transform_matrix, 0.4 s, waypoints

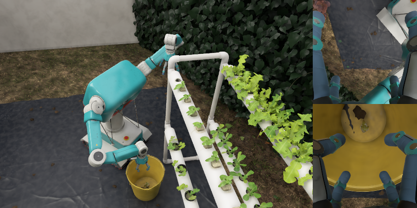R 483 -227 319, 1 0 -100, 0 100 0, 73, tips 0 -44 123, 44 0 123, 0 43 123, -43 0 123. L 392 225 872, 1 0 -100, 0 -100 0, 126, tips 0 73 123, 73 0 123, 0 -73 123, -73 0 123. Camera 1080 -944 1750, -42 62 -67, 82 57 1
right matrix: -1.000 -0.001 0.010 0.483 -0.001 1.000 0.004 -0.227 -0.010 0.004 -1.000 0.319; gripper: 0.073; thumb: 0.000 -0.044 0.123; index: 0.044 0.000 0.123; middle: 0.000 0.043 0.123; ring: -0.043 0.000 0.123
left matrix: 1.000 0.004 0.006 0.392 0.004 -1.000 0.002 0.225 0.006 -0.002 -1.000 0.872; gripper: 0.126; thumb: 0.000 0.073 0.123; index: 0.073 0.000 0.123; middle: 0.000 -0.073 0.123; ring: -0.073 0.000 0.123

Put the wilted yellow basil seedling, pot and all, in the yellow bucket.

right matrix: -1.000 0.000 0.006 0.470 0.000 1.000 0.005 -0.235 -0.006 0.005 -1.000 0.349; gripper: 0.075; index: 0.045 0.000 0.123; middle: 0.000 0.044 0.123; ring: -0.044 0.000 0.123
